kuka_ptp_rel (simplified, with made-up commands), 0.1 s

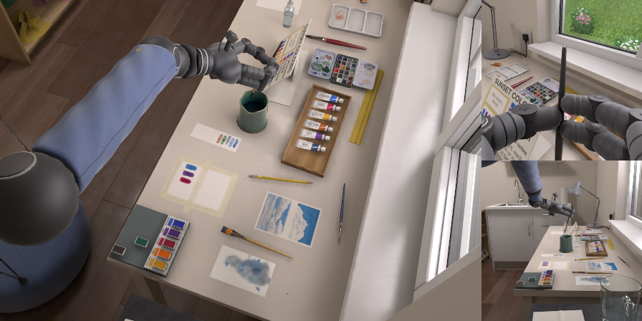R joints 108 18 -113 107 -28 -48 -133, 926 181 986, 85 40 -35, 42 -91 -1, 0, tips 0 -12 158, 15 8 161, -15 9 161. Torso joints 540. Base. Camera 864 -618 1823, 0 52 -85, 100 6 4

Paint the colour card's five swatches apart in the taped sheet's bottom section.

PTP_REL {A1 -0.01, A2 -0.07, A3 0.05, A4 -0.12, A5 -0.04, A6 0.06, A7 0.00}
